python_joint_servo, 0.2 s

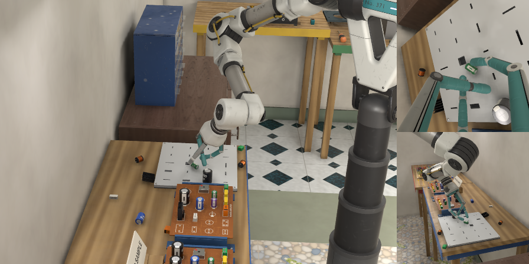R joints 20 62 -70 122 28 -107 -16, 295 -453 44, -11 -61 -79, 14 78 -62, 47, tips 0 46 164, 19 11 200, -19 11 200. Torso joints 522. Base. Camera 1498 844 1033, -61 -65 -45, -74 67 2
arm.servo_j([0.341, 1.087, -1.229, 2.126, 0.493, -1.863, -0.288])
arm.gripper.move(0.047)
arm.move_thumb(0.000, 0.046, 0.164)
arm.move_index(0.019, 0.011, 0.200)
arm.move_middle(-0.019, 0.011, 0.200)
torso.move(0.522)
base.move(0.000, 0.000, 0.000)

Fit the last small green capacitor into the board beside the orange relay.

arm.servo_j([0.311, 1.133, -1.261, 2.121, 0.427, -1.714, -0.368])
arm.gripper.move(0.048)
arm.move_middle(-0.019, 0.012, 0.200)
